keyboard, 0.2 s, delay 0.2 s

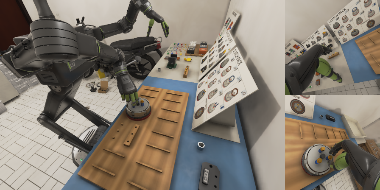R -76 403 491, 1 100 0, 43 0 -90, 23, tips 14 28 124, 24 65 125, 7 66 125, -10 40 66, -21 39 59. L 79 188 864, 0 100 0, -97 0 24, 96, tips 15 12 123, 21 -106 124, 4 -106 125, -13 -107 122, -28 -104 102. Base. Camera 505, -4 60 80, 100 7 0

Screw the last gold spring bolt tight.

R> s1 q25
